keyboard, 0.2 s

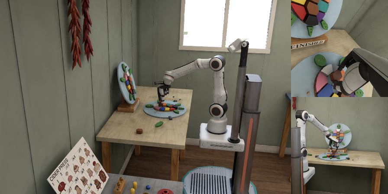R 142 951 2467, 0 100 0, -24 0 97, 22, tips 22 37 176, 22 96 178, 9 64 89, -14 60 80, -31 59 72. Base. Camera 1032, 0 35 94, 100 -1 0

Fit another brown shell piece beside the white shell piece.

> a1 f3 s1 x15
